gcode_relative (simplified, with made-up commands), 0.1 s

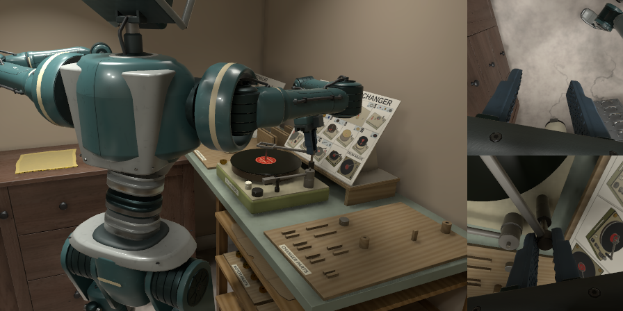R 549 -295 158, -6 -20 -98, 96 -28 0, 16. L 309 330 252, 0 0 -100, -92 -39 0, 50. Base. Camera -667 -520 583, 87 36 -35, 39 -92 1

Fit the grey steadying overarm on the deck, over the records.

T1 G91 G1 X-0.1 Y0.2 Z-2.5 A0.0 B0.0 C0.0 S0.0
